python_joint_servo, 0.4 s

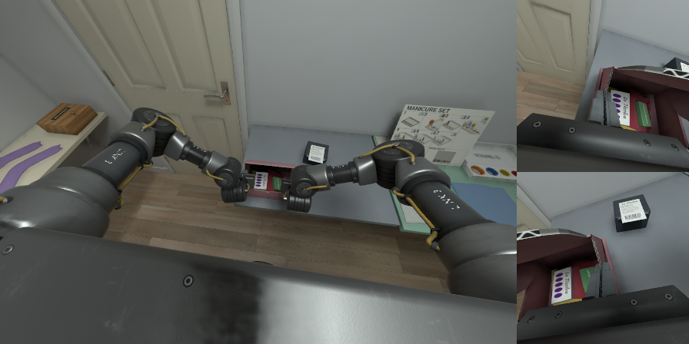R joints 70 9 -117 99 -62 -77 2, 539 -89 150, 79 -1 -61, -4 -100 -4, 2. L joints 73 16 -124 105 -45 -77 -11, 540 130 152, 79 1 -61, 3 -100 3, 2. Torso joints 917. Base. Head 8 56. Camera 120 10 801, 55 8 -83, 14 -99 0
right.servo_j([1.215, 0.162, -2.045, 1.734, -1.090, -1.341, 0.038])
right.gripper.move(0.002)
left.servo_j([1.276, 0.280, -2.157, 1.829, -0.778, -1.343, -0.195])
left.gripper.move(0.002)
torso.move(0.917)
base.move(0.000, 0.000, 0.000)
head.move(0.141, 0.979)

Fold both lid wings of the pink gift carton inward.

right.servo_j([1.214, 0.161, -2.044, 1.733, -1.091, -1.341, 0.038])
right.gripper.move(0.026)
left.servo_j([1.280, 0.280, -2.161, 1.829, -0.773, -1.332, -0.194])
left.gripper.move(0.000)
head.move(0.139, 0.979)
